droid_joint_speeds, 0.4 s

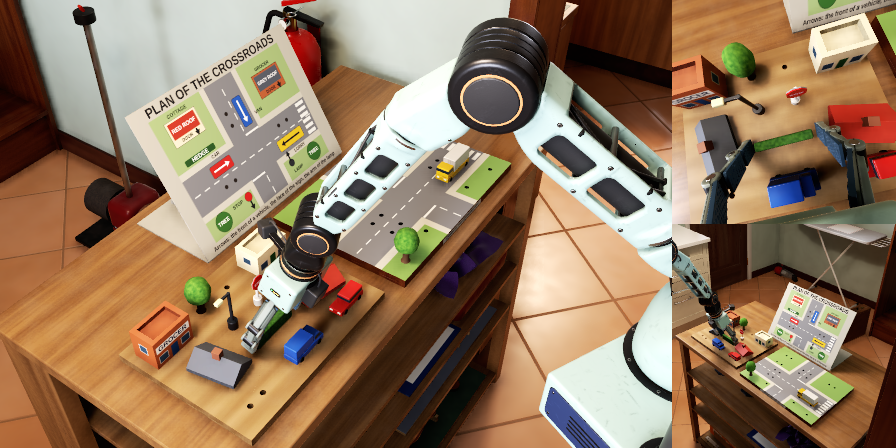R joints -48 45 -7 103 -7 11 24, 486 376 41, 33 16 -93, 44 -90 0, 103. Torso joints 435. Camera -303 675 985, 66 -35 -66, -48 -88 -2

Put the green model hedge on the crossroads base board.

[0.00, 0.02, -0.01, -0.01, 0.00, -0.01, 0.00, 0.26, 0.000]
